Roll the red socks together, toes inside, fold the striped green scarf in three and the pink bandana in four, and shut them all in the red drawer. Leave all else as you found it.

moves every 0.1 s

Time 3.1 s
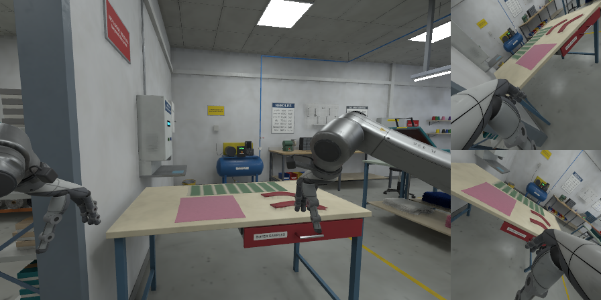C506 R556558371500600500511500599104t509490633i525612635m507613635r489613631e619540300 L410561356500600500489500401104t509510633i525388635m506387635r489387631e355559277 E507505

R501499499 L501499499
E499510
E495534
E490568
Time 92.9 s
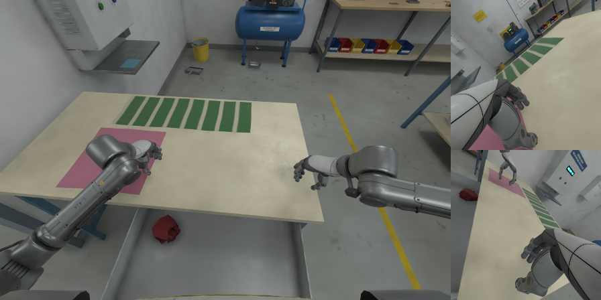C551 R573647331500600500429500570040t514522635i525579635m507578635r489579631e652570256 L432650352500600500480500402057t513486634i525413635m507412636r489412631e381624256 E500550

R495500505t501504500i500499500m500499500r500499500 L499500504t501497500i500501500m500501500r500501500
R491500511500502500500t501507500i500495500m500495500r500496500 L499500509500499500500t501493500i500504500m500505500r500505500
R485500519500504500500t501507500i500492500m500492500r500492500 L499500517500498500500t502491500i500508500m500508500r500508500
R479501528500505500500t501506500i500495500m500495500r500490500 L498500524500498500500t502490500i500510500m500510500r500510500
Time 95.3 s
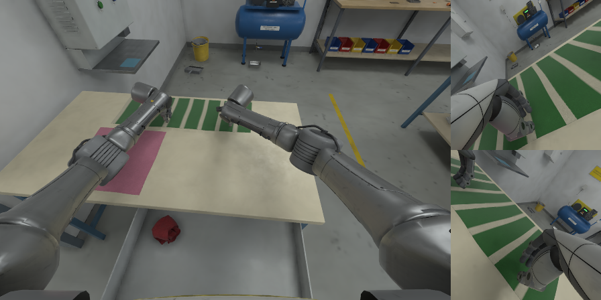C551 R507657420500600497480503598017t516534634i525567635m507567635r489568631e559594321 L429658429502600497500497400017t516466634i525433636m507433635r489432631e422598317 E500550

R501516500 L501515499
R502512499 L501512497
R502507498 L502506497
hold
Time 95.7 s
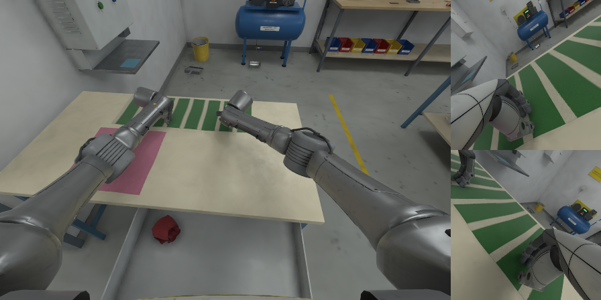C551 R507663422500600498480501598016t516534634i525567635m507567635r489568631e555595321 L429663430501600498500498400016t516466634i524434635m507433635r489432631e426597319 E500550

R501502498i500501500
hold
Rm500501500 Lt500501500
R503502498 L503503496
R506502498t500500501i500501501 L506503496i501498500
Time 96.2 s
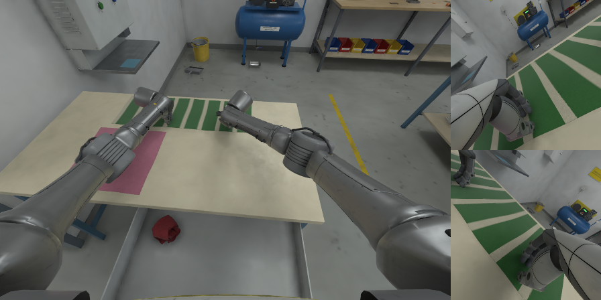C551 R507663422500600499480501598016t516534634i525567635m507567635r489568631e555595321 L429663430501600498500498400016t516466634i524434635m507433635r489432631e426597319 E500550

R514502497m500501501 L513503495
R523502496i500501501 L522503494
R534502495t500499500 L533503493i501498501
R543503494t500498500i500501500m500499500e535503497 L541503493t500498499i500499500r500503500
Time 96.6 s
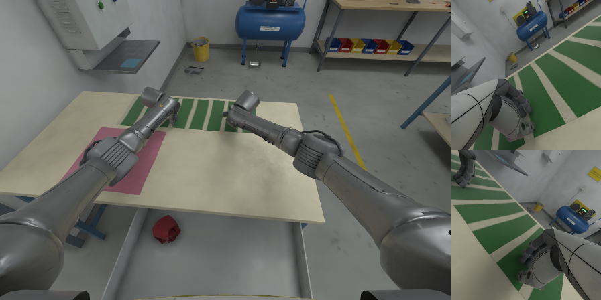C551 R515663421500600499480501598016t516535635i525567636m507568636r489568631e564598320 L437663429501600498500498400016t516466634i525433635m507433635r489432631e428600318 E500550

R547503494e537501496 L546503493t500493499i499502500m500501500r500505500
R549503494 L548503493t501489497i499504499m500502499
R549502494 L548503492t501489497i499505499m500502499
R549502494t500498500 L548502492t500494499i500502500m500502500r500502500
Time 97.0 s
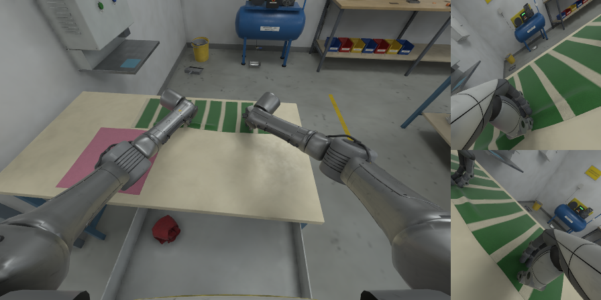C551 R535663419500600499479501598016t516535634i525567635m507567635r489568631e581599317 L457663427501600498500498400003t518456632i524438633m507436634r489437631e436603317 E500550

R549502494 L548502493t499501501i501499501m500500501
R549502493499501500500 L548502493t499504501i501497501r500502500
R549502493 L548502493t499504501m500500501r500502500
R549502494499500500500e526493492 L547502492t499504501
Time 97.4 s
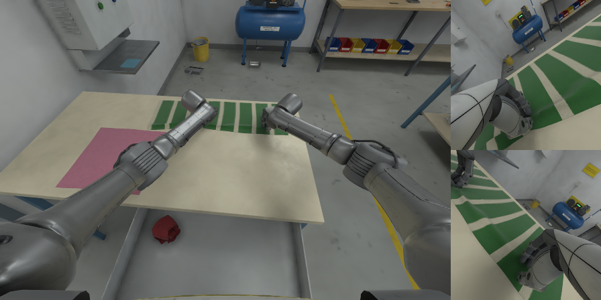C551 R552663417499600499480501598017t516533634i525567635m507567635r489568631e595598312 L474663425501600498500498400003t517458632i524439634m507437634r489439631e449602317 E500550

R549502494e525492493 L547502492t499503501i500497501m500499501
R547502492m500501499e524494491 L546502491
R544502488 L543502487t499502501
R540502483 L538502481i501498501
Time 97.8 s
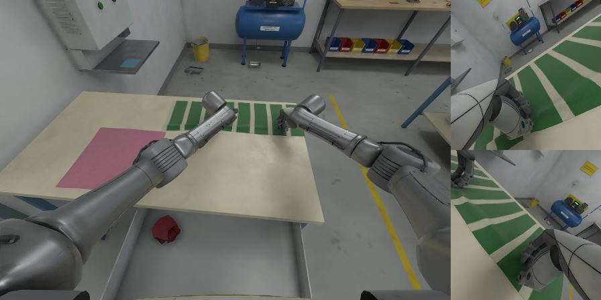C551 R574663414499600499480501598018t516533634i525567635m507567635r489568631e607595307 L497663422501600498500498400007t517461633i524437634m506437634r489440631e461600317 E500550

R531502474t500500501m500500501 L530502473t499502501e502514490
R523502467i500499500m500501501r500499500 L521503466m500499501e490524485
R513502460t500505499i500496499m500499500r500495500 L510503460r500501500
R505502455t501509497i499493498m500497499r500494500 L502503456
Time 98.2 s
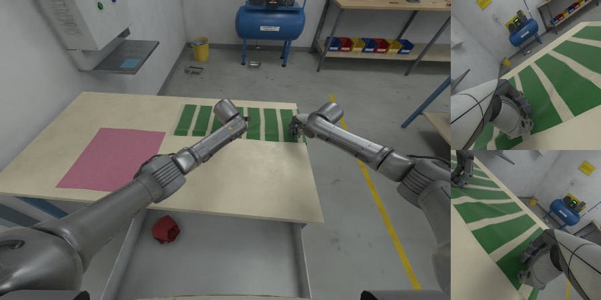C551 R584663401499600499480501598015t516536634i525567635m507568635r489566631e620596295 L506663409501600499500499400009t517461634i525436635m507436635r489440631e457611309 E500550

R499502453t500506498i499495499r500495500 L498503453
R496502452t500501500i500498500m500499500r500497500 L495502452e474528476
R495501452t499497501i500501501m500501501 L493502452e464518484
R495501451 L493502452e459509491
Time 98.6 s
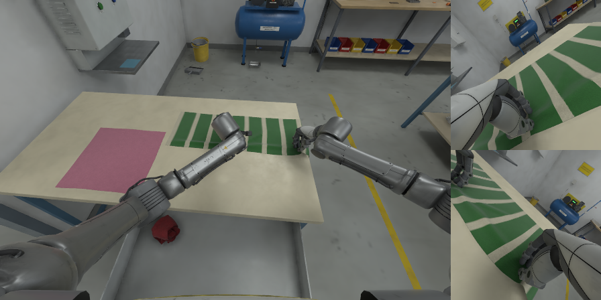C551 R583663384499600499480501598007t517541633i524563635m507565634r489561631e631598280 L506663392501600499500499400010t517462634i525436635m507436635r489441631e444623299 E500550

R495502451r500499500 L494502451e464508490
R495502451 L494502451e475513483
R495502451t500499500 L494502451e483516477
R496502451 L494502451e488518473
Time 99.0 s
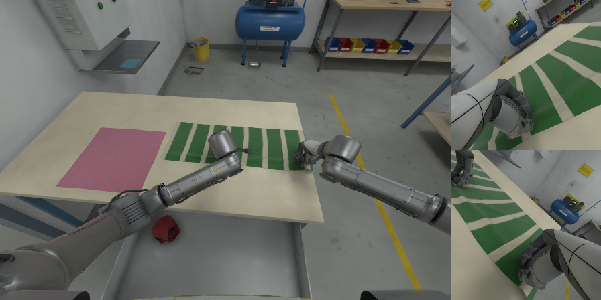C551 R581663361499600499480501598010t517538633i524564635m507566635r489560631e638599265 L503663369501600499500499400010t517462634i525436635m507436635r489441631e432629292 E500550

R496502451t500499501 L494502452e493520469
R495502452 L494501453e493518469
R495499454 L494498455e492514474
R495495459r500499500 L495494459499500500500e493510479
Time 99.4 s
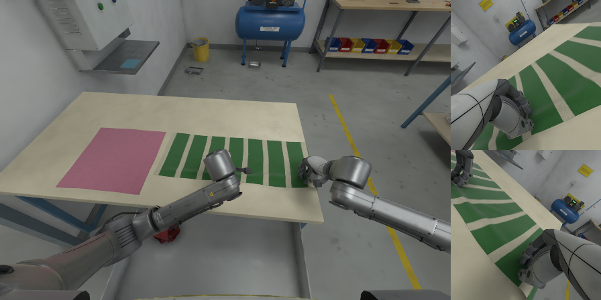C551 R580663344499600499480501598011t517538634i524564635m507566635r489560631e643598251 L502663352501600499500499400010t516462634i525436635m507435635r489441631e428636279 E500550

R496486470499498500500m500499500 L497486468499502500500m500501500
R496479483499496500500t499496500i501503500m500501500r500508500 L500479477499505500500t499504500i500497501m500497500r500493500
R494477500500493500500r500507500 L506477487499510500500m500497500
R492478516500489500500r500507500 L511478496500516500500r500493500
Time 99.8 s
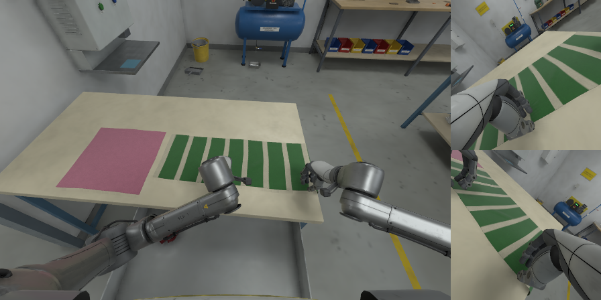C551 R578657333499600498476501597014t516536634i525565635m507566635r489563631e647592249 L502657340502600498494498400014t516464634i525434635m507434635r489437631e426637277 E500550

R491484528500484500500t500499500 L516484501500522500500t500501500
R489490535500481500500 L520490502500526500500
R489493537500480500500 L521493502500528500500e490483524
R489493537501479500500 L522494501500529499500e489481525
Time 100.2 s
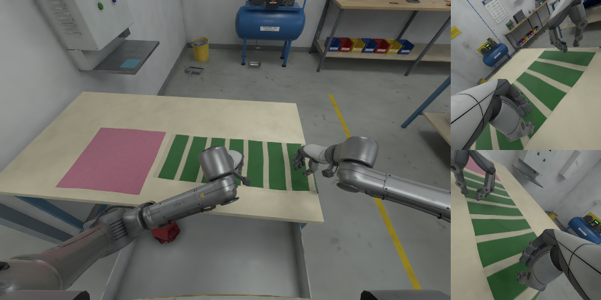C551 R574651346500600498453502588017t516534634i525567635m507567635r489568631e646584264 L510651340500600498460498408017t516466634i525433636m507433635r489432631e423631286 E500550

R489493537501479501500 L522495501501530499500
R488494538501479501500 L522495501501530499500
R489494538501480500500 L522494502500529499500
R489493538501480500500 L522494502500529498500
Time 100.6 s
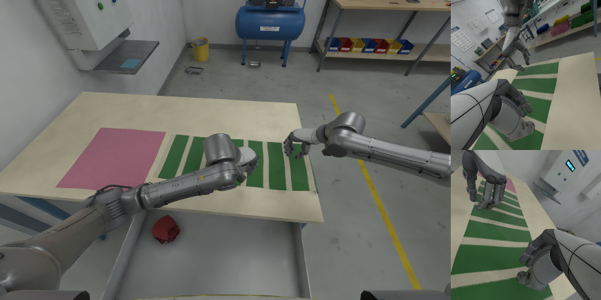C551 R569649365500600499425501566017t516534634i525567635m507567635r489568631e640577282 L521649341499600499421499439017t516466634i525433636m507433635r489432631e422623297 E500550

R489493536501480500500 L521494501500528498500
R489494533501481500500 L519495501500527499500
R490495528501484500500 L517495501501523499500
R492495522501487500500 L513496501500518499500
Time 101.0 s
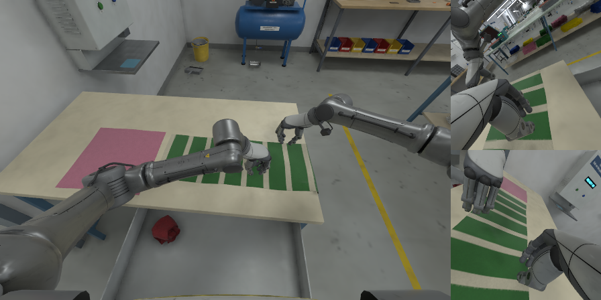C551 R565647380500600500409500542017t516534634i525567635m507567635r489568631e629575297 L530647341499600500403500474017t516466634i525433636m507433635r489432631e424612307 E500550

R495496511501493500500 L507497500500510499500
L502498499
L500498498500500499500
hold
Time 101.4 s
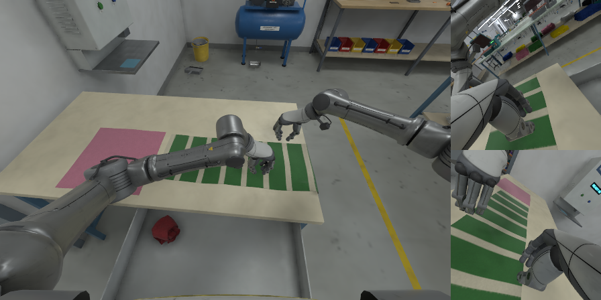C551 R564646384499600501407499536017t516534634i525567635m507567635r489568631e626576300 L532646342500600500401500483017t516466634i525433636m507433635r489432631e426610310 E500550

hold
hold
R498500500500499500500t500497500i500504500m500503500r500503500 L500500499500501500500t500503500i500497500m500497500r500497500
R496500500t499494500i500507500m500507500r500507500 L502501498500502500500t499506500i500494500m500494500r500493500
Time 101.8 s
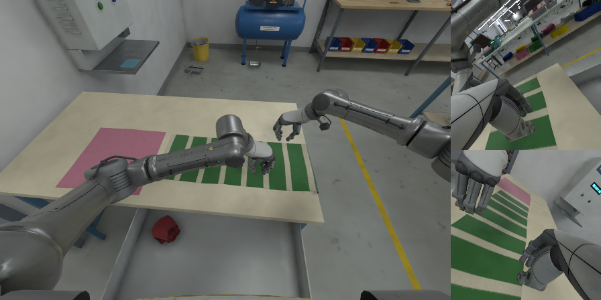C551 R564646384499600501407499536018t516533634i525567635m507568635r489568631e626576300 L532646342501600500401500484018t516467634i525432636m507432635r489432631e426610310 E500550

R494501501500498500500t498491500i500510500m500510500r500510500 L505502498500504500500t499509500i500491500m500491500r500490500
R493503502500497499500t498489500i500511500m500511500r500511500 L507503498500505500500t498510500i500489500m500489500r500489500
R491504503500496499500t498489500i500511500m500511500r500511500 L509504498500506500500t498511500i500489500m500489500r500489500
R489504503499496500500 L510505498500508500500i500492500m500492500
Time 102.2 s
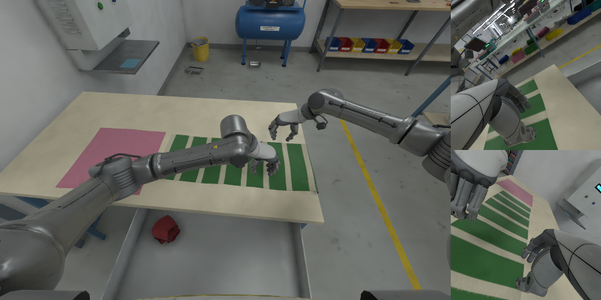C551 R561648385500600501405500532043t514521634i525581635m507581635r489582631e623578303 L536648341500600500400500491042t514478634i525420636m507420635r489419631e429609311 E500550

R489504504499496500500 L511505498500508500500
R489505504500496500500 L512505498500508500500
R489505503500496500500 L511504498500508500500
R489504503500496500500 L511504497500508500500
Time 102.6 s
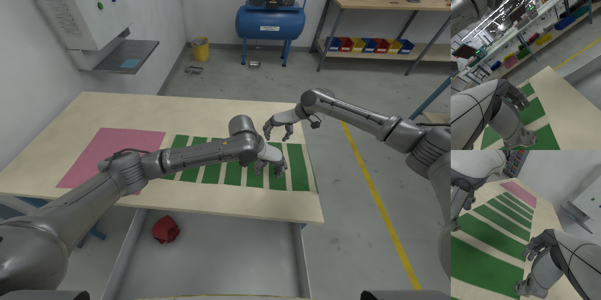C551 R556651387500600499403500526051t513517634i525584635m507585635r489585631e618580307 L541651341500600499400500504051t513483634i525416636m507415635r489415631e434606314 E500550

R490505503500496499500 L511505497500507500500
R490506503500496499500 L510507498500507500500
R492509503500497500500 L508510498500506500500
R494512502500498500500 L505513499500504500500
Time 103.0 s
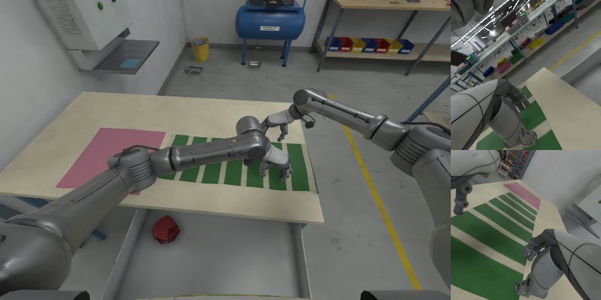C551 R553654389500600499402500520051t513517634i525584635m507585635r489585631e612582310 L546654340499600499401499514051t513483634i525416636m507415635r489415631e440605315 E500550

R496516500e487507506 L503515498
R498517499 L501517498500501500500
R498515499 L499516499
R499513499 L499513499
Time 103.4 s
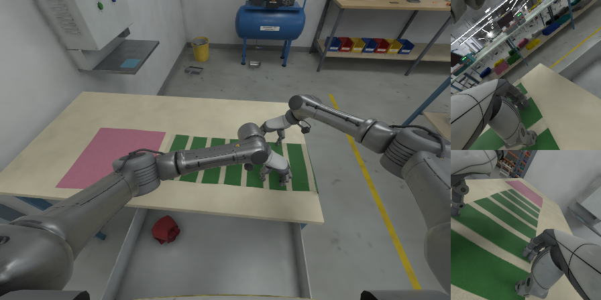C551 R552662389500600499402500519051t513517634i525584635m507585635r489585631e608585311 L547662340499600499401499517051t513483634i525416636m507415635r489415631e442608313 E500550

R499507499 L499507499
R500502498
L499502499500500500500i500499500
Ri499501500
Rt501503500i499499501m500499501r500498500 Lt501496500i500502500m500501500r500502500
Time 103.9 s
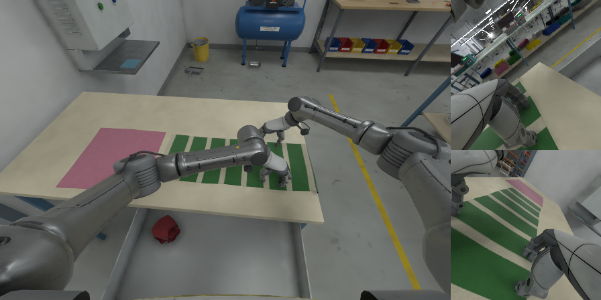C551 R552663390500600499402500519051t513517634i525584635m507584635r489585631e608586311 L547663340500600499401500517051t513483634i525416635m507416635r489415631e443608313 E500550

Rt501506500i500495501m500496501r500495500 Lt501494500i500505500m500505500r500505500
Ri500495500 L499503499
Rt501505500i500493500m500495500r500495500 Lt501495500i500505500m500505500r500505500
R500503498500499499500t501505500i500493500m500495500r500495500 Lt501495500i500505500m500505500r500505500
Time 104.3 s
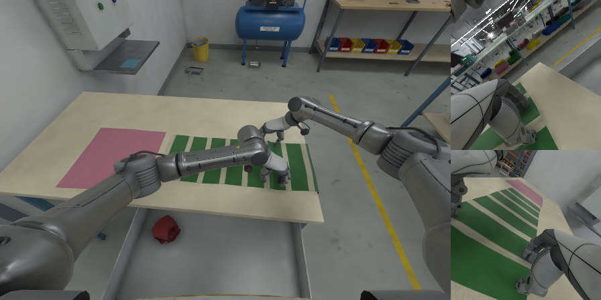C551 R552663390500600499402500519043t514521634i525580636m507581635r489580631e608586311 L547663341500600499401500517043t514479634i525420635m507420635r489420631e443608313 E500550

Ri500494500m500495500r500495500 Lt501495500i500505500m500505500r500505500
Rt501505500i500493500m500495500r500495500 Lt501495500i500505500m500505500r500505500
Rt501505500i500493500m500495500r500495500 Lt501494500i500505500m500505500r500505500
Rt501505500i500493500m500495500r500495500 Lt501494500i500505500m500505500r500505500
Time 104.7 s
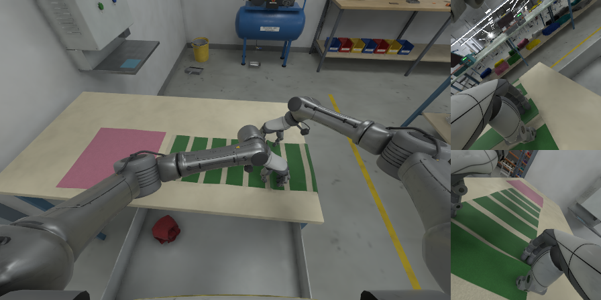C551 R552663390500600500402500518031t515526635i525574636m507574635r489574631e608587312 L547663341500600499401500517034t514476635i525425636m507426635r489427631e443608314 E500550

Rt501506500i500492499m500495500r500495500 Lt501493500i500505500m500505500r500505500
Rt501505500i500492499m500495500r500495500 Lt501493500i500505500m500505500r500505500
Rt501505500i500493500m500495500r500495500 Lt501493500i500505500m500505500r500505500
Rt501506500i500494500m500495500r500495500 Lt501492499i500505500m500506500r500505500
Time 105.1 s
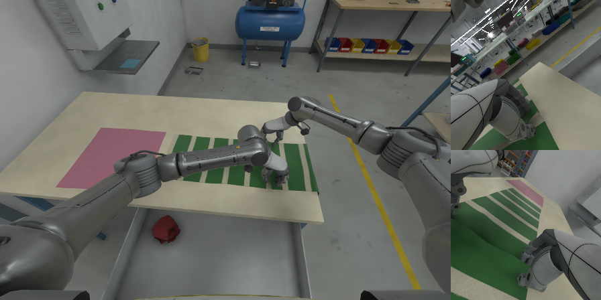C551 R552663390500600499402500518020t515531635i525566636m507569635r489568631e608586312 L547663341499600499401499517025t515472635i525430636m507431636r489432631e443608314 E500550

R499503499t501506500i500494500m500495500r500495500 Lt501492499i500505500m500506500r500505500
Rt501506500i500493500m500495500r500495500 Lt501492499i500505500m500506500r500505500
Rt501507500i500494500m500495500r500495500 Li500505500m500506500r500505500
Rt501507499i500493499m500495500r500495500 Lt501495500i500505500m500506500r500505500
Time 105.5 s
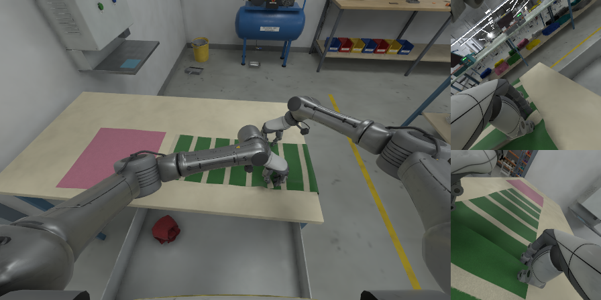C551 R552663390500600499402500518008t516536635i525558636m507562635r489561631e608586312 L547663341500600499401500517010t516464634i525437635m507439636r489439632e443608314 E500550

Ri500493498m500495500r500495500 L497503500500500501500t501495500i500505500m500506500r500505500
R499503498500500499500t501503499m500495500r500495500 Lt501495500i500505500m500506500r500506500
Ri499495499m500495500r500495500 Lt501494500i500506500m500501500r500506500
Rm500495500r500495500 Lt501493499i500506499m500500499
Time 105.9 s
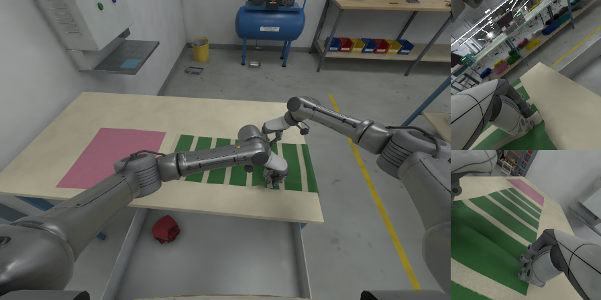C551 R552663390501600499402501518001t516538635i526554635m507556635r489555632e608586312 L547663341499600499401499517003t516462635i525442636m507443636r489446632e443608314 E500550

Rt501504499i499499500m500499500 Lt501497499i500507499
Rt501510498i498496499m500499499 Lt501493498i499504499m500504499
Rt502516495i498493497m500498498 Lt501488496i498506497m499506498
Rt502519494i498491497m499496498 Lt502483494i497508496m499507498
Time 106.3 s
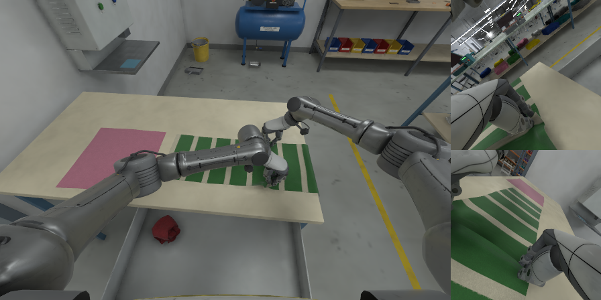C551 R552663390501600500402501518000t516539635i525554636m507555635r489552632e608586312 L547663341499600499401499517000t517460635i525445636m507444635r489448632e443608314 E500550

Rt502518494 Lt502483494
Rt502518494 Lt502484495
Rt502518494 Lt502484495
R499501499t502518494 L499501499t502484495
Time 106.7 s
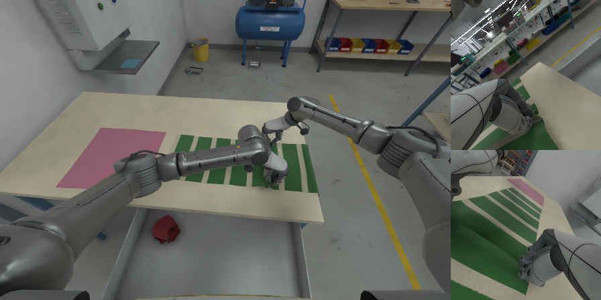C551 R552663390501600499402501518000t517539635i526554636m506555635r489552632e608586312 L547663341499600499401499517000t517458635i525444636m506445635r489448632e443608314 E500550

R499495499t502518494 L499494499t502484495
R499487499t502518494 L499487499t502484495
R499479499t502517495m500495498 L499479499t502485495
R499476498t502517495 L499476498t502485494i498510496
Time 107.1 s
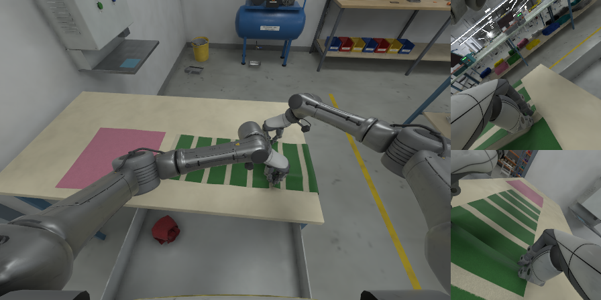C551 R552660389501600499402501518000t517541635i526554636m506555635r489552632e610584311 L547660340499600499401499517000t517457635i525443636m506445636r489448632e442606314 E500550

R499479497t502517495 L499480498t502485494
R499486498t502517494i496490496m500494497 L499486499t502485494
R499493499t502517494 L499492500t502485495
R499497499t502517494 Lt502484495
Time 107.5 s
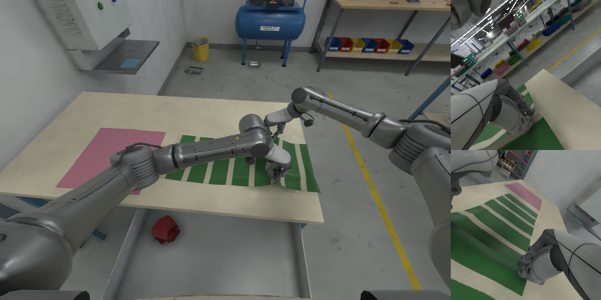C551 R552652389501600499402501519000t517541635i525555636m506555636r489552632e612581311 L547652340499600499401499517000t517457634i525443636m506446635r489448632e442604316 E500550

Rt502517494 Lt502484495
Rt502517494 Lt502485495
R499499499t502517494 Lt502485494
Rt502517494 Lt502485494i498511496
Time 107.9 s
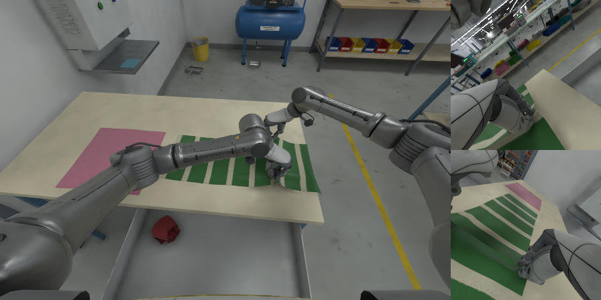C551 R552652389501600499402501519000t517541635i525555636m506555636r489552632e612581311 L547652340499600499401499517000t517457635i525443636m506445636r489448632e442604316 E500550

Rt502517494 Lt502485494
Rt502517494 L499499498t502484495
Rt502517494 Lt502484495
Rt502517494 Lt502484495
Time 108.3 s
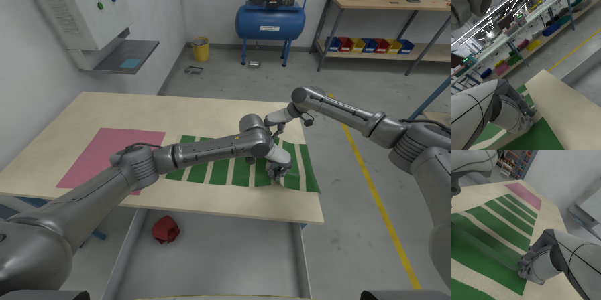C551 R552652389501600499402501518000t517541635i525555636m506555636r489552632e612581311 L547652340499600499401499517000t517457635i526444636m506445636r489448632e442604316 E500550

Rt502517494 Lt502484494
Rt502517494 Lt502484494
Rt502517494 Lt502484494
Rt502517494 Lt502484494
R498496499t502517494 L498496499t502484494
R498490499t502517494 L498491499t502484494
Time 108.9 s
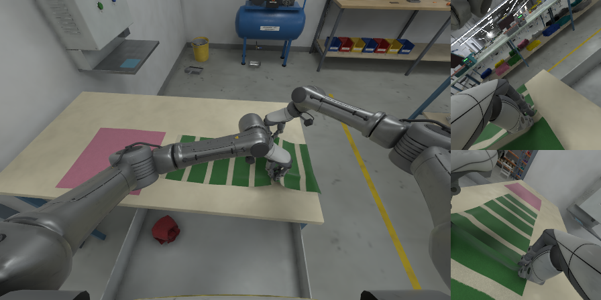C551 R552652389501600499402501518000t517541635i525555636m506555636r489552632e612581311 L547652340499600499401499517000t517457635i526444636m506445636r489448632e441604316 E500550

R497481499t502517494e501488504 L497482499t502484494
R494470500t502517494 L496471499t502484494
R493460500500499501500t502517494 L495461499500499500500t502484494
R491452500t502517494 L495452500t502484494
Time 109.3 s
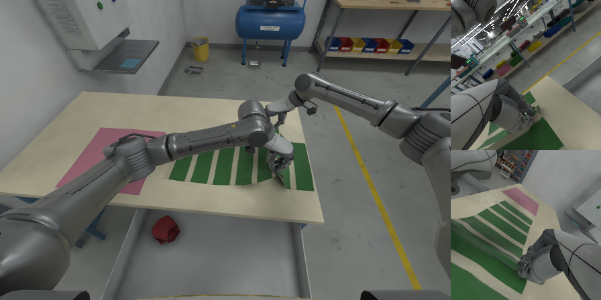C551 R550640390501600500402501518000t517541635i525555636m506555636r489552632e614574312 L546640340499600499401499516000t517457635i526444636m506445636r489448632e439599319 E500550

R489449501501499500500t502517494 L492449500500499499500t502484494
R487449501t502517494 L488449501t502484494
R482450501t502517494e493475510 L483451501t502484494
R478452501t502517494 L479452501500500500500t502484494
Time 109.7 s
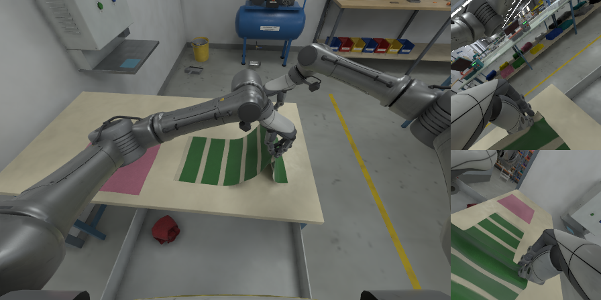C551 R543615391501600501401501517000t517541635i525555636m506555636r489552632e614563314 L540615341500600500401500515000t517457635i526444636m506445636r489448632e435588324 E500550

R475453501t502517494 L476453501t502484494
R473453501t502517494 L474454502t502484494
R473454501t502517494 L473455502t502484494
R472455501t502517494 L473455501t502484494
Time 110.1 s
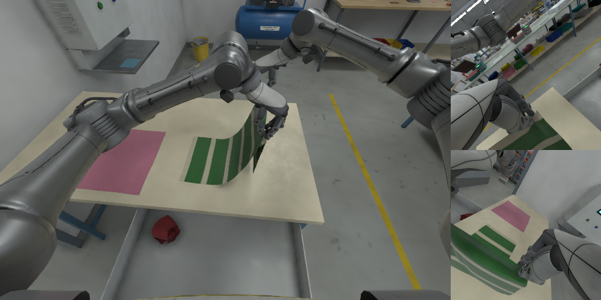C551 R533597392501600500401501517000t517541635i525555636m506555636r489552632e608554319 L530597342500600500401500515000t517457635i526444636m506445636r489448632e427577327 E500550

R472454501t502517494e478476513 L472454501t502484494e491484503
R472454501t502517494e476474512 L472454502t502484494e483472503
R472453501t502517494e474477511 L472455501t502484494
R471454499t502517494e473477510 L471454500t502484494
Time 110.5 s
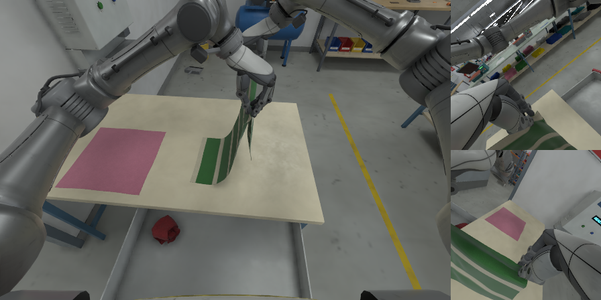C551 R521577393501600500401501517000t517541635i525555636m506555636r489552632e599543324 L518577343500600500401500515000t517457635i526444636m506445636r489448632e418565328 E500550

R471455497t502517494e473476509 L471455498t502484494
R471456495t502517494e472477508 L471456496t502484494
R471458493t502517494e473477506 L471458493t502484494
R471461490t502517494e473478505 L471460491t502484494
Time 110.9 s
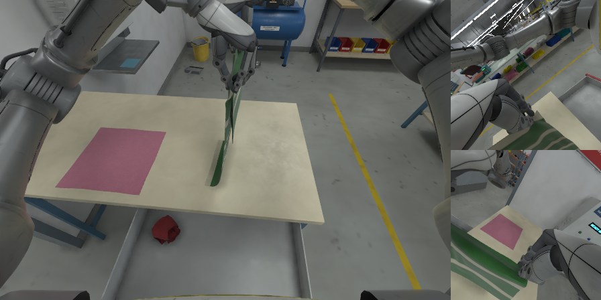C551 R509558391501600500401501517000t517541635i525555636m506555636r489552632e589532326 L506558342501600500401501515000t517457635i526444636m506445636r489448632e410554327 E500550

R473463490t502517494e475480503 L473463491t502484494
R478470491t502517494e478484502 L478470492t502484494
R484479494500500501500t502517494 L485479495t502484494
R494490497t502517494 L494490497t502484494
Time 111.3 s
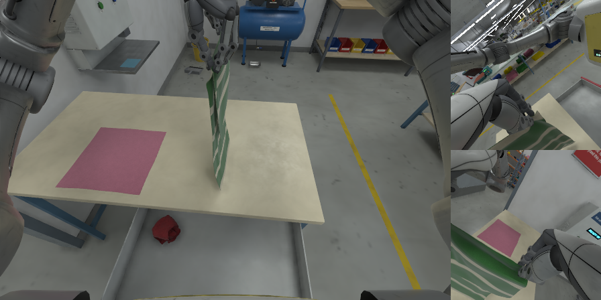C551 R498545388500600500401500517000t517541635i525555636m506555636r489552632e581524327 L496545339501600500401501515000t517457635i526444636m506445636r489448632e405546325 E500550

Rt502517494 L500498499t502484494
Rt502517494 Lt502484494
Rt502517494 Lt502484494
Rt502517494 Lt502484494
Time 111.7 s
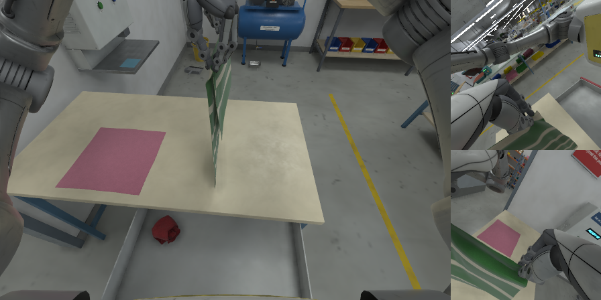C551 R498545388500600500401500517000t517541635i525555636m506555636r489552632e581524327 L496545339500600499401500515000t517457635i526444636m506445636r489448632e404546325 E500550

Rt502517494 Lt502484494
R500498497t502517494 L500499497t502484494
Rt502517494 L501499498t502484494
Rt502517494 Lt502484494
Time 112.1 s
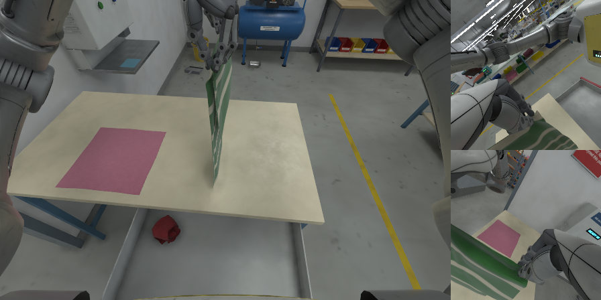C551 R499545388500600500401500517000t517541635i525555636m506555636r489552632e581524327 L496545339500600499401500515000t517457635i526444636m506445636r489448632e405546325 E500550

R501499498t502517494 Lt502484494
Rt502517494 Lt502484494
Rt502517494 Lt502484494
Rt502517494 Lt502484494 B496502500
